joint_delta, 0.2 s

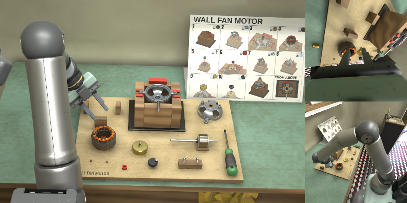R joints -14 28 -6 110 -35 60 1, 491 -49 108, -11 -56 -82, 52 -74 43, 36. Torso joints 467. Base. Camera -701 -164 1191, 76 -3 -65, -1 -100 4

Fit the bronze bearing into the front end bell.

R459528521505469544465500 B500500500
